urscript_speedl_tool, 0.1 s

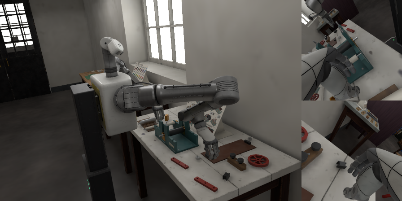R 247 691 1113, -2 100 -1, 40 0 -91, 38, tips 14 24 134, 25 78 136, 7 77 136, -11 78 132. L -21 692 1681, 1 100 0, -38 0 93, 34, tips 14 -26 134, 25 -76 136, 7 -75 135, -11 -75 131. Base. Camera 794, -3 31 95, 99 11 0

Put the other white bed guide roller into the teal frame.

speedl(in_tool([0.000, 0.000, 0.000, 0.00, 0.00, 0.00]), a=5) # right
rq_move(162) # right
set_thumb([0.000, 0.000, 0.000]) # right
set_index([0.000, 0.000, 0.000]) # right
set_middle([0.000, 0.000, 0.000]) # right
set_ring([0.000, 0.000, 0.000]) # right
speedl(in_tool([0.042, 0.171, 0.092, 0.00, 0.00, 0.00]), a=5) # left
rq_move(172) # left
set_thumb([0.000, 0.000, 0.000]) # left
set_index([0.000, 0.000, 0.000]) # left
set_middle([0.000, 0.000, 0.000]) # left
set_ring([0.000, 0.000, 0.000]) # left
set_base([0.000, 0.000, 0.00])
